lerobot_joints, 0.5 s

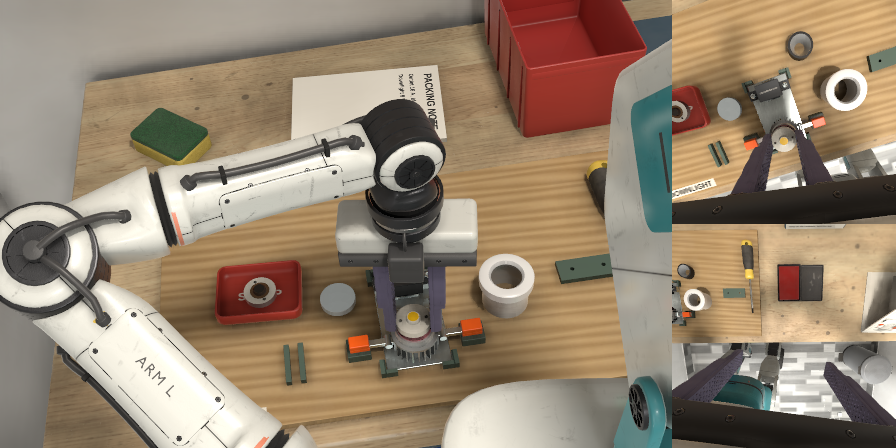R joints 135 40 -84 100 -47 115 -109, 326 -180 262, 0 0 -100, 0 -100 0, 128. L joints 129 50 -109 124 117 -87 68, 343 193 68, 0 0 -100, -2 -100 0, 36. Torso joints 280. Camera -187 160 871, 63 12 -77, 5 -99 -11
{"right_j1.pos": 134.7, "right_j2.pos": 40.4, "right_j3.pos": -84.4, "right_j4.pos": 99.7, "right_j5.pos": -47.1, "right_j6.pos": 115.2, "right_j7.pos": -108.9, "right_grip.pos": 100, "left_j1.pos": 129.0, "left_j2.pos": 50.0, "left_j3.pos": -108.7, "left_j4.pos": 124.0, "left_j5.pos": 117.0, "left_j6.pos": -87.0, "left_j7.pos": 67.9, "left_grip.pos": 28, "t1.pos": 280.2}

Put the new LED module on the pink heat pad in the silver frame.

{"right_j1.pos": 134.7, "right_j2.pos": 40.4, "right_j3.pos": -84.4, "right_j4.pos": 99.6, "right_j5.pos": -47.1, "right_j6.pos": 115.2, "right_j7.pos": -108.9, "right_grip.pos": 100, "left_j1.pos": 128.3, "left_j2.pos": 50.2, "left_j3.pos": -109.0, "left_j4.pos": 124.5, "left_j5.pos": 116.1, "left_j6.pos": -86.4, "left_j7.pos": 67.7, "left_grip.pos": 20, "t1.pos": 280.2}
